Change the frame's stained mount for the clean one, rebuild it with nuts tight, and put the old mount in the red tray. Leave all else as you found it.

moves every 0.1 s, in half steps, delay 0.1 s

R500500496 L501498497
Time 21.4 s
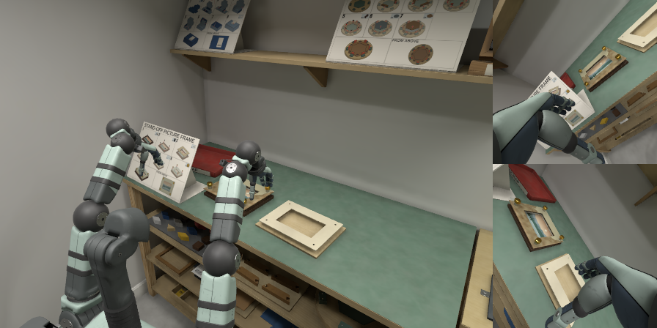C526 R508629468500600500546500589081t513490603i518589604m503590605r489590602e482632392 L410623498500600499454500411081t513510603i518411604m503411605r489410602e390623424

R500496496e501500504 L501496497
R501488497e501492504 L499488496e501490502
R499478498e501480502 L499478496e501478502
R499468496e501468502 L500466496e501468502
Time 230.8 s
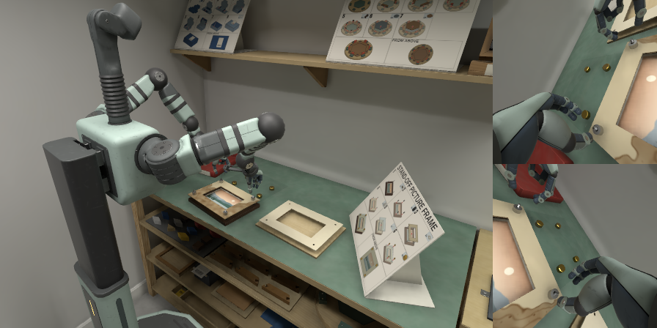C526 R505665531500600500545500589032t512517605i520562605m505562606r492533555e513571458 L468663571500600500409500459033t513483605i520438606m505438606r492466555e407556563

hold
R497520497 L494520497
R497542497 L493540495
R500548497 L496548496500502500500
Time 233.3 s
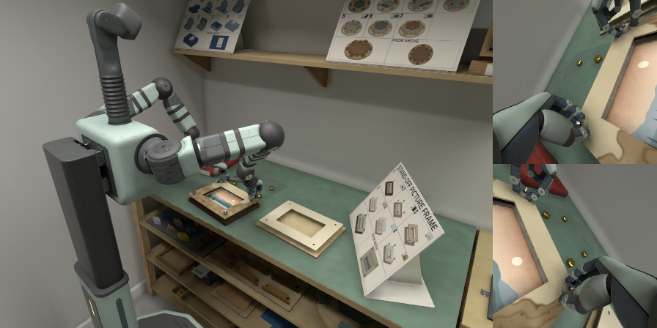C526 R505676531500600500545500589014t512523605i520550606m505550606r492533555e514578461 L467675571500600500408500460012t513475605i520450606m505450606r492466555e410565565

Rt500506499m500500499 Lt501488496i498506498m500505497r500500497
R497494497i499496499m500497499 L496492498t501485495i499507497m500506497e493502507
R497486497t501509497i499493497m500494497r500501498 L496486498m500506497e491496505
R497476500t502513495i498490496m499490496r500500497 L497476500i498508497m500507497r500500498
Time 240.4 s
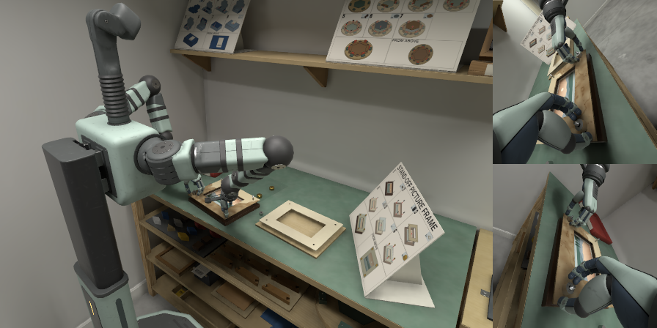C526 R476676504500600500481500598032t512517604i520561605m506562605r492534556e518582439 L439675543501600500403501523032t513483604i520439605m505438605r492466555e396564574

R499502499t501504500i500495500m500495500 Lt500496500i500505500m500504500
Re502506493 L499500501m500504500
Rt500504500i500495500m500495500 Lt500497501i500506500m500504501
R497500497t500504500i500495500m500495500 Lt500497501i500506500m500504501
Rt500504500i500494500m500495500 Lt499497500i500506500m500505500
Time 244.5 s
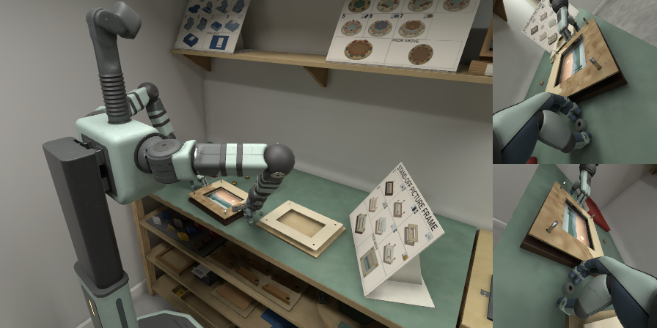C526 R500686504500600500481500598039t512512604i520565605m505562605r491535551e518586434 L440685567500600500403500523030t513481604i520437604m505441605r491465551e391573579

R497498500t500504500r500499503 Li500503501m500499500r501501504
Rt500506500i500500501m500499500 Li500503500
Rt501512499i500498499m500496499r500500499 L497498500
Rt501515498i499495499m500493499r500500497 Li500502500
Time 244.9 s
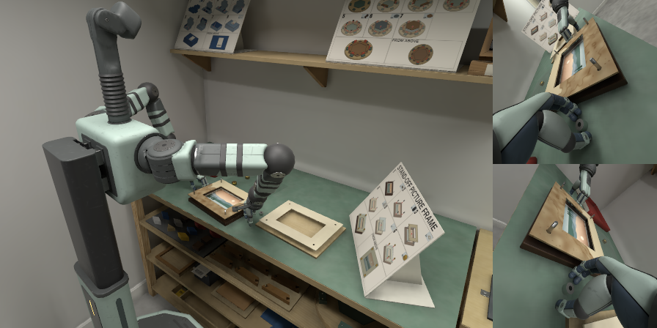C526 R500686504500600500481500598035t513515604i520563606m505561605r491533555e518586434 L440685567500600500403500523029t513481604i520439605m505440605r492466555e391573579

R499492499t501514498i499493499m500494499 L497486500i500501500e492492500
R499482499t499496501i500500501m500503501r500500502 L499464499e486472497
R497470497 L499440499
R497460497 L499420496
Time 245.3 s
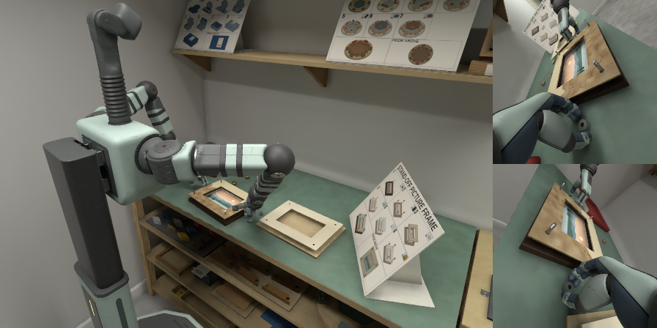C526 R500683504500600500481500598023t513523604i519559605m505558605r492533554e518584432 L440680567500600500403500523029t513481604i520441605m505440605r492466555e389566578

R499456496 L506420486498494504500
R503452494 L517438471497484514500
R509452489500506500500 L527460459493472522500
R515458484500514500500 L533482453492462532500
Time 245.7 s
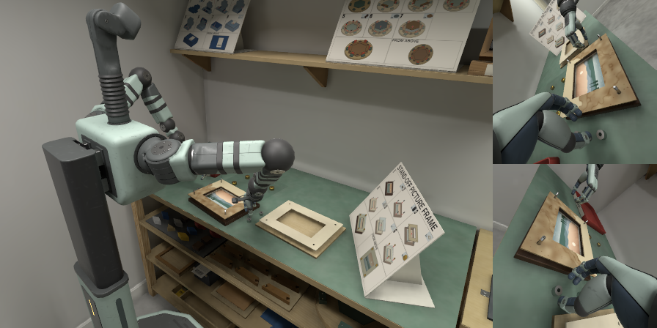C526 R500672503500600500483500599031t512518604i520561606m505561605r492534555e516578426 L443664562491600497401492512029t513481604i520441605m505440605r492466555e392552570

R516464479500522500500 L539494448490456536500
R518468478500528500500 L542498442490452539500
R516472479500526500500 L542500439490452539500
R515478481500522500500 L541502438490452536500
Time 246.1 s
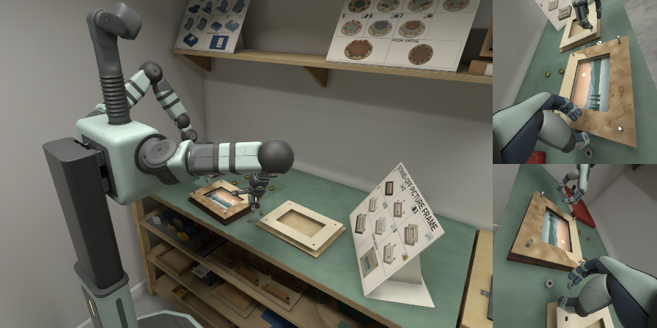C526 R504666499499600500499500600031t512518604i520561606m505561605r492534556e514577417 L450664551469594485407467485029t513481604i520441605m505440605r492466555e409549556

R513482482499520499500 L539502439490452536500
R512484483499518499500 L536502442490454536500
R509484486500514500500 L532500449492460532500
R508486488500512500500 L527500456492466527500
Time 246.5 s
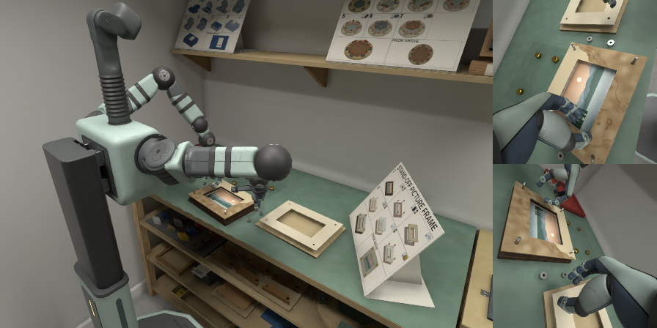C526 R508663496500600500513500599031t512518604i520561606m505561605r492534556e512578410 L459664538453581464429441460029t513481604i520441605m505440605r492466555e421554547

R507488490500510500500 L521500464492472521500
R505492493500508500500 L514500474495480515500
R502494496499506499500 L508500485498488510500
L502500493498494504500
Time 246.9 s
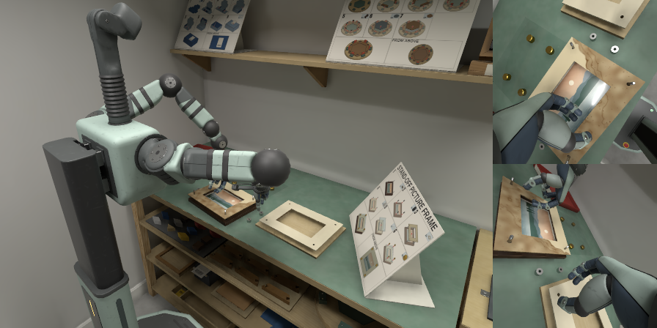C526 R510661494500600500520500598031t512518604i520561606m505561605r492534556e511578408 L463664530449572452447430452029t513481604i520441605m505440605r492466555e425559544

hold
hold
hold
hold
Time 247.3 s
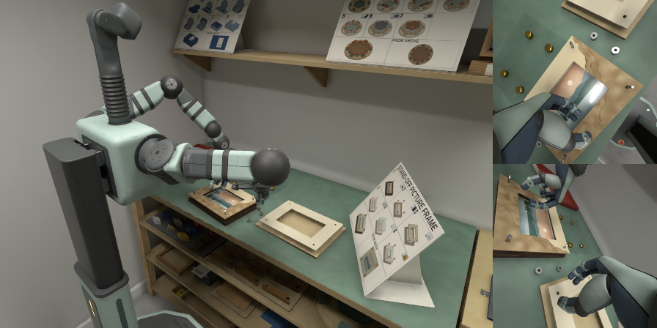C526 R510661494500600500521500598031t512518604i520561606m505561605r492534556e511578408 L464664530449571451449429451029t513481604i520441605m505440605r492466555e425559544

Lt500497500i500503500m500504500
Lt500496500i500504500
Lt500500501i501500500m500501500
Lt500496499i500502499m500502499r500500499
Lt500499500i500501500m500501500r499500500
Lt500497500i500501500m500501500
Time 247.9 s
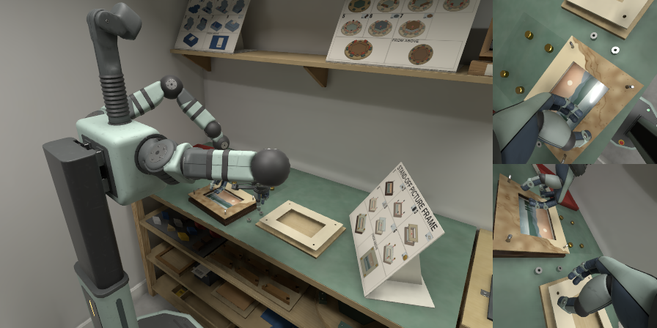C526 R510661494500600500521500598031t512518604i520561606m505561605r492534556e511578408 L464664530449571451449429451021t513478604i520444605m505444605r491466555e425559544

Lt500494499i499502500m500503499r500500499
Lt499500500i500500501m500501500r501500500
L496510498t500501500
L496528498i500499500m500499501r500500501
L496544498
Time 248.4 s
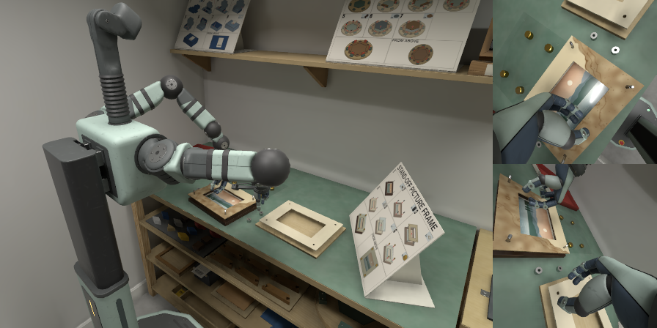C526 R510661494500600500521500598031t512518604i520561606m505561605r492534556e511578408 L463665530449571451449429451019t512476604i520444606m505445605r492467555e426561544

L496550498
L492544494500502500500
L483532488
L481518485
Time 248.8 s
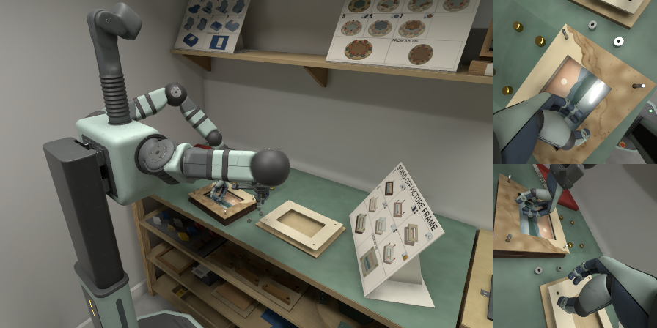C526 R510661494500600500521500598031t512518604i520561606m505561605r492534556e511578408 L462676529448570451449429452020t513477604i520444605m505445605r492466556e429568544

L479508484
L483502488
hold
hold
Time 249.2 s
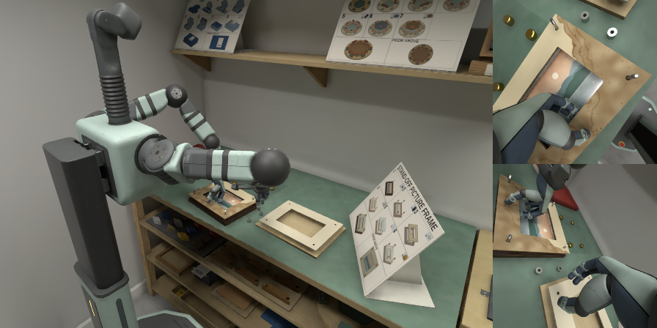C526 R510661494500600500521500598031t512518604i520561606m505561605r492534556e511578408 L459677526449571451449429452020t513477604i520444605m505445605r492466556e429568544

hold
Lm500499500
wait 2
L496498498t500497500i500503500m500503500
L496496498499500501500t500499500i500501500m500501500
L497496500t500494499i500503500m500503499r500500499
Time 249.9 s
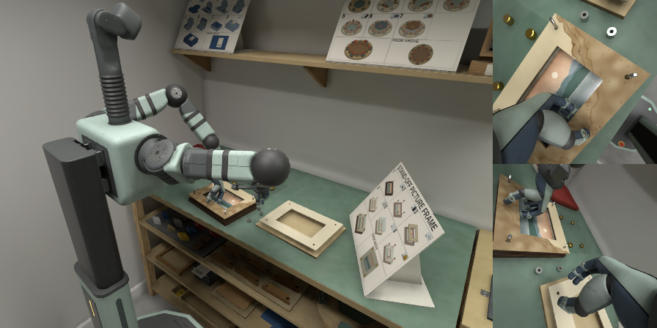C526 R510661494500600500521500598031t512518604i520561606m505561605r492534556e511578408 L459677526448570451449429452017t513475604i520445605m505446605r492466556e428568544

L499498501499500501500t501489497i500505499m500505498r500500497
L499498501t501487496i499506498m500506497
L499498501t501491497m500505498r500500497
L499496501t500494498i499504499m500504499r500500498
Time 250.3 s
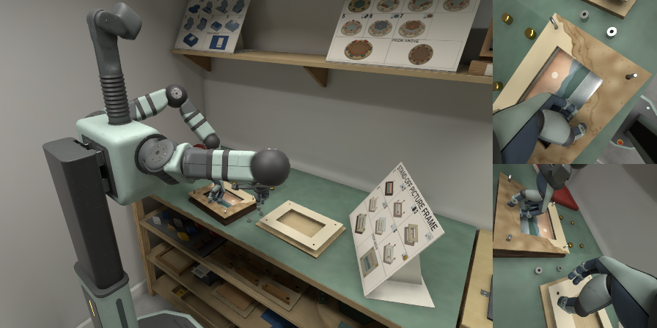C526 R510661494500600500521500598031t512518604i520561606m505561605r492534556e511578408 L459677526448569450450428452004t513466602i519449604m505450604r492466553e429568544

Lr500500498
Lr500500498
Lt501494498i500504499m500505498r500500498
Lr500500498
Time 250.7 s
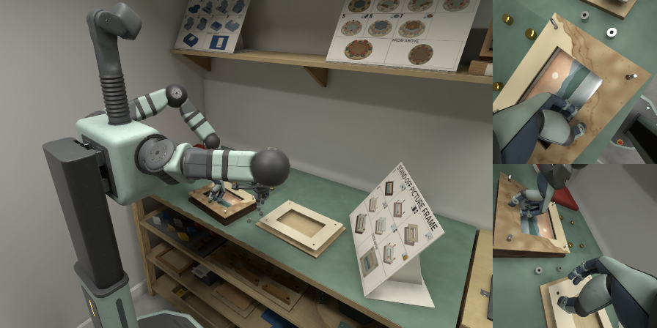C526 R510661494500600500521500598031t512518604i520561606m505561605r492534556e511578408 L460676526448569450450428452003t513466602i519450604m505451604r492466550e428568544

Lt500495499m499504499r500499498
Lt500497500i500502500m499503500
Lt500499500i500501500m500502500r500499499
Lt500501500i501500500m500501499r500499499
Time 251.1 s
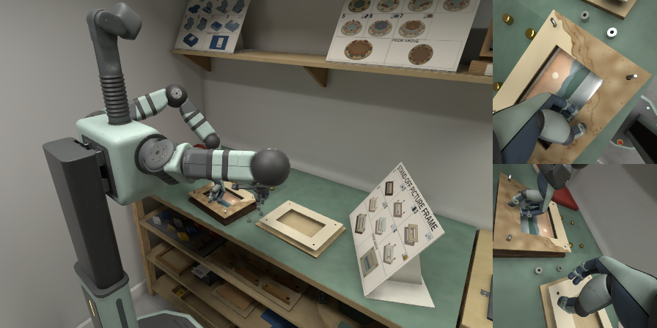C526 R510661494500600500521500598031t512518604i520561606m505561605r492534556e511578408 L460676527448569450450428452004t513467603i519450605m505451605r492465548e428568544

Lt500501500m500500499r500499500
L497498500501500499500t499502501i500499501m500499500r500500502
L496496498506500495500t499502501i500499500r500501503
L496492498510500491500t500503501r500501503e493488504
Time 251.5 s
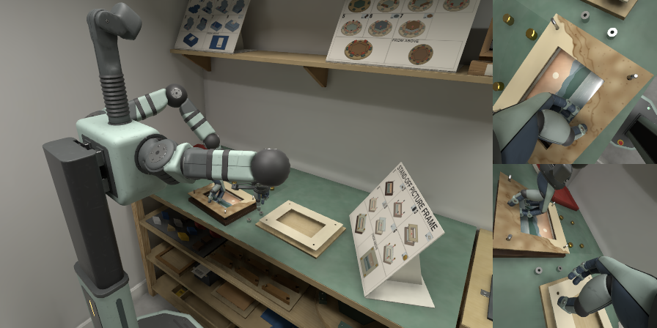C526 R510661494500600500521500598031t512518604i520561606m505561605r492534556e511578408 L460676527449571452449430451008t513469604i520448606m505450605r492465549e428567544

L494486497510500488500r500500503e491488508
L496484498510500488500r500500502e490484507
L496482498507500490500r500500502e493484501
L496480498504500496500
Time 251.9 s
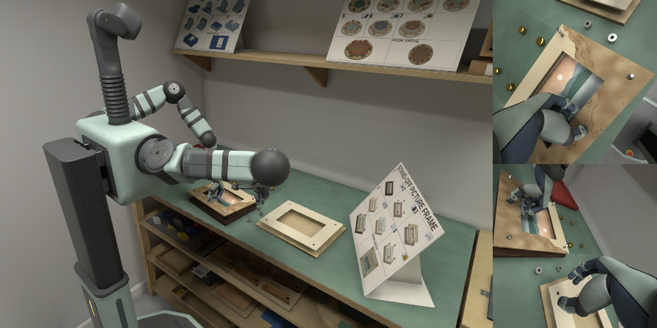C526 R510661494500600500521500598031t512518604i520561606m505561605r492534556e511578408 L459674526455578457443438446010t513470604i520447605m505449605r492466552e426563545

L497478500
L497476500
L497472500t500501500r500500501
L497470500
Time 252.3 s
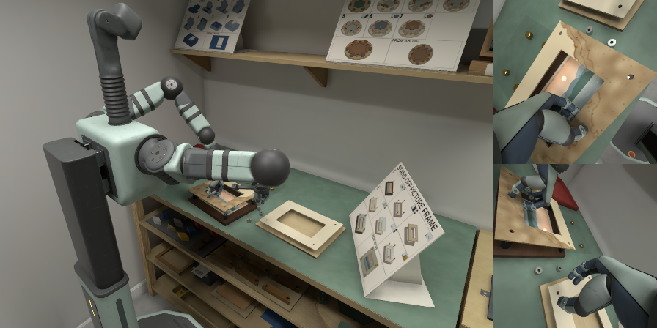C526 R510661494500600500521500598031t512518604i520561606m505561605r492534556e511578408 L459669526455578457443438446010t513471604i520447605m505449605r492466553e425559545

L497468500499500501500
L497470500t501498500i499502500
L497480500t501495499i499503500m500503499r500500498
L497492500t501494498i499503499
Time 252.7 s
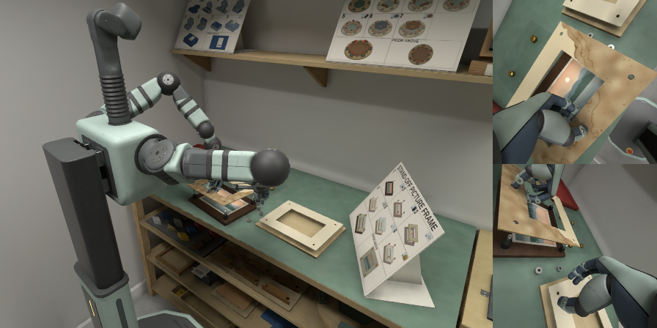C526 R510661494500600500521500598031t512518604i520561606m505561605r492534556e511578408 L459663526454578457444437446009t513470604i520447606m505449605r492466554e423555545

Lt501497499r500500498
Lt501499500m500502499r500500498
Lt501500500i500502500m500501499
Li500501500
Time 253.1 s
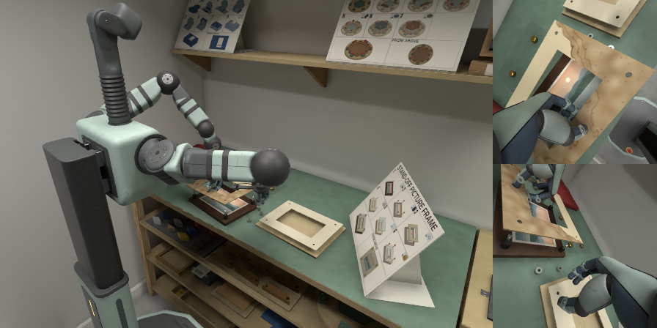C526 R510661494500600500521500598031t512518604i520561606m505561605r492534556e511578408 L459663526454578457444437446008t514470604i520448605m506450605r492466551e423555545

Lt501500500r500500501
Lt500501500
Li500501500m499500500r500500502 B500500499
B500501492
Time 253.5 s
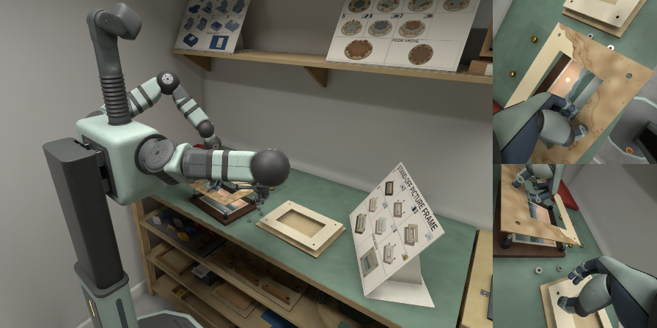C526 R510661493500600500521500598031t512518604i520561606m505561605r492534556e511578408 L459663526454578457444437446010t513471604i520448605m505450605r492466552e423555545

Lt500498500i500502500m500501500 B500502478
Lt500496499i499503499m500502499 B499503463
Lr500500499 B499504449
Lt500498500 B499505439
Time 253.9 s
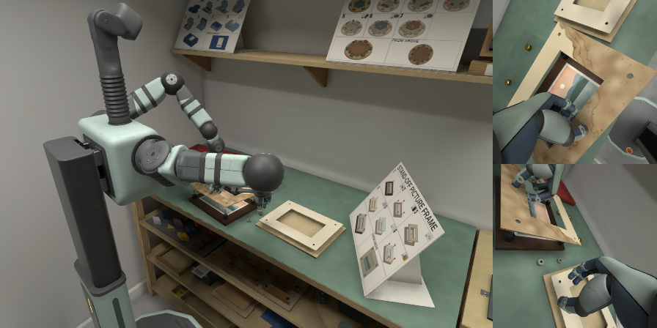C526 R511661482500600499531500595031t512518604i520561606m505561605r492534556e503578397 L465663520450578462439437452009t513470604i520448605m505450605r492466553e430555542

Lt501499500i500501500 B499506432
Lt501500500m500501500 B498507430
Lr500500501 B498507431
B499506435
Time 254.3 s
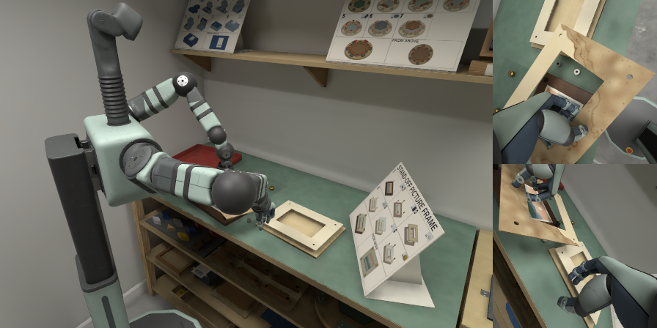C526 R510661456500600500552500585031t512518604i520561606m505561605r492534556e485578377 L473663503443578474429437468010t513471604i520447606m505449605r492466552e443555534

B499505444
Lt500501500m500501499 B499503456
Lr500500501 B500502470
B500501486
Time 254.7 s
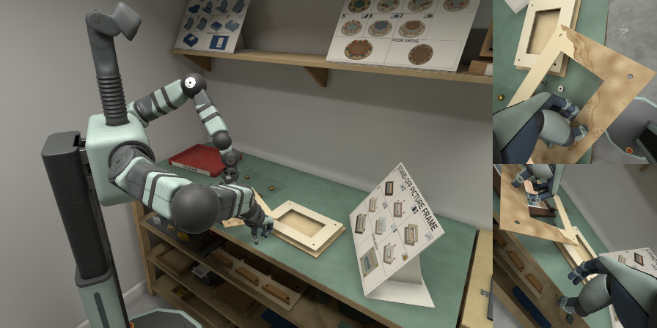C526 R508661443500600500561500579031t512518604i520561606m505561605r492534556e471578366 L476663494440578481426437476010t513471604i520448606m505450605r492466553e451555527

Lt500499500
Lt500497500i500502499
Lt500496499m500502499r500500499
Lt500498499r500500498
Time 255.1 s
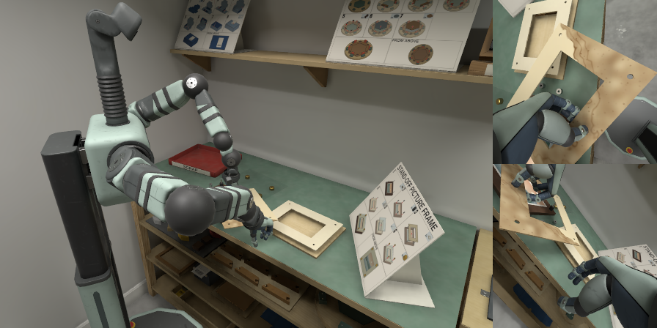C526 R507661443500600500562500579031t512518604i520561606m505561605r492534556e471578366 L476663494440578481426437477009t513470604i520448605m505449605r492466553e451555527

Lt501499500m500501500
hold
Lt501496499i499502499m500502499
Lt501497500i499502500
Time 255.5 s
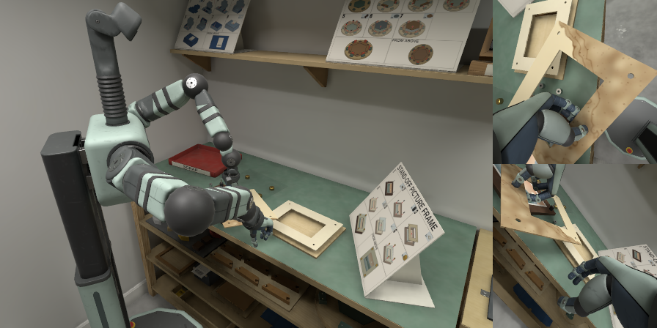C526 R507661443500600500562500579031t512518604i520561606m505561605r492534556e471578366 L476663494440578481426437476009t513470604i520448605m505449605r492466552e451555527

Lt500499500i500501500
L497498503
L488498525500496500500m500501500
L478498556500492500500t500501500r500500501
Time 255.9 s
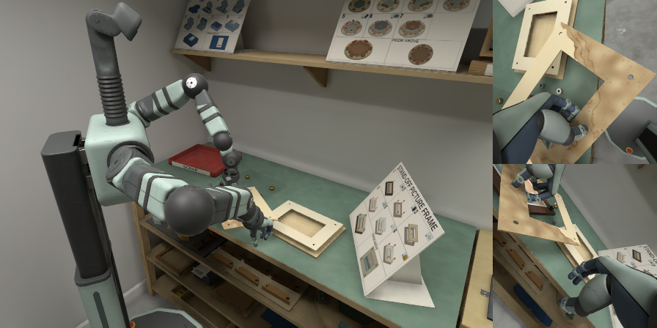C526 R507661443500600500562500579031t512518604i520561606m505561605r492534556e471578366 L475663498440578480426437475009t513470604i520448605m505449605r492466552e451555529

L468498582500488500500
L463498595500488500500
L462498599500488500500r500500501
L461498601500486500500i500501500
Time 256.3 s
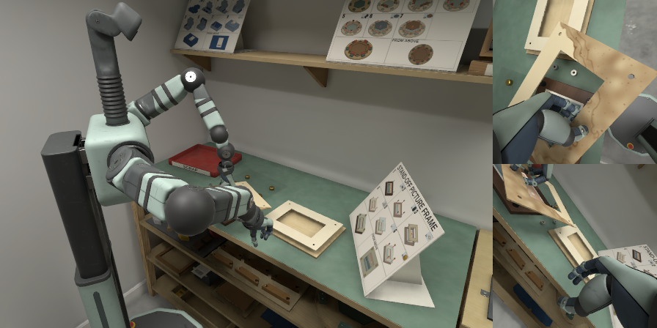C526 R507661443500600500562500579031t512518604i520561606m505561605r492534556e471578366 L469663515442578475429437469010t513471604i520448605m505449605r492466553e446551543

L459498600500486500500
L459498600500486500500
L460498603499486502500m500501499r500500501
L460498603499486502500
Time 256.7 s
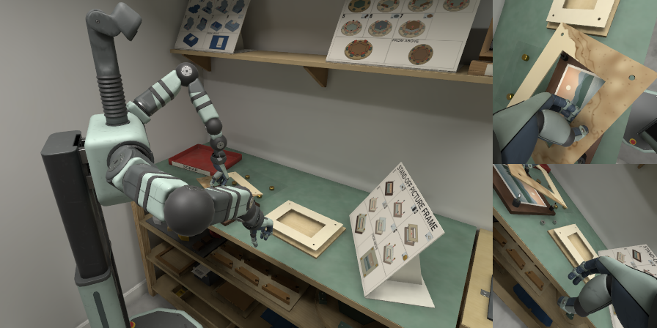C526 R507661443500600500562500579031t512518604i520561606m505561605r492534556e470578366 L460663539445577468434436461010t513471604i520448606m505449605r492466554e437549558

L460498603500486500500
L461498601500486500500
L459498600502486501500e447506552
L459498600502486501500e446506550
